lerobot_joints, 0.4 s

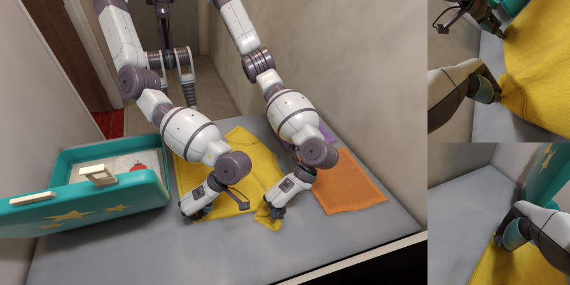R joints 70 -2 -46 42 2 -106 119, 844 -77 21, 1 -1 -100, -4 -100 1, 0, tips 22 49 151, 25 70 153, 9 56 79. L joints 66 13 -22 42 60 -68 -89, 921 184 25, 28 5 -96, -17 99 0, 0, tips 12 -51 154, 25 -63 155, 8 -56 79. Torso joints 525. Base. Camera 1086 -107 690, -61 21 -76, 31 95 2
{"right_j1.pos": 70.0, "right_j2.pos": -2.5, "right_j3.pos": -45.8, "right_j4.pos": 41.6, "right_j5.pos": 1.8, "right_j6.pos": -106.2, "right_j7.pos": 118.9, "right_grip.pos": 0, "right_thumb_x.pos": 22.3, "right_thumb_y.pos": 48.6, "right_thumb_z.pos": 151.3, "right_index_x.pos": 24.6, "right_index_y.pos": 69.7, "right_index_z.pos": 153.0, "right_middle_x.pos": 9.0, "right_middle_y.pos": 56.1, "right_middle_z.pos": 78.6, "left_j1.pos": 66.5, "left_j2.pos": 13.3, "left_j3.pos": -21.8, "left_j4.pos": 42.4, "left_j5.pos": 59.9, "left_j6.pos": -67.9, "left_j7.pos": -88.7, "left_grip.pos": 0, "left_thumb_x.pos": 12.4, "left_thumb_y.pos": -50.7, "left_thumb_z.pos": 153.6, "left_index_x.pos": 25.2, "left_index_y.pos": -63.4, "left_index_z.pos": 154.7, "left_middle_x.pos": 8.4, "left_middle_y.pos": -55.8, "left_middle_z.pos": 78.7, "t1.pos": 525.2, "forward.pos": 0.0, "left.pos": 0.0, "turn_left.pos": 0.0}

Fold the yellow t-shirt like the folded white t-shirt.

{"right_j1.pos": 70.5, "right_j2.pos": -1.3, "right_j3.pos": -48.3, "right_j4.pos": 42.5, "right_j5.pos": 4.7, "right_j6.pos": -106.5, "right_j7.pos": 119.7, "right_grip.pos": 18, "right_thumb_x.pos": 21.2, "right_thumb_y.pos": 28.6, "right_thumb_z.pos": 153.3, "right_index_x.pos": 22.1, "right_index_y.pos": 88.2, "right_index_z.pos": 155.2, "right_middle_x.pos": 9.0, "right_middle_y.pos": 54.5, "right_middle_z.pos": 91.8, "left_j1.pos": 66.5, "left_j2.pos": 13.7, "left_j3.pos": -21.7, "left_j4.pos": 42.5, "left_j5.pos": 60.1, "left_j6.pos": -68.2, "left_j7.pos": -88.9, "left_grip.pos": 19, "left_thumb_x.pos": 22.2, "left_thumb_y.pos": -27.1, "left_thumb_z.pos": 152.8, "left_index_x.pos": 22.5, "left_index_y.pos": -88.8, "left_index_z.pos": 154.2, "left_middle_x.pos": 8.4, "left_middle_y.pos": -55.7, "left_middle_z.pos": 89.6, "t1.pos": 524.7, "forward.pos": 0.0, "left.pos": 0.0, "turn_left.pos": 0.0}
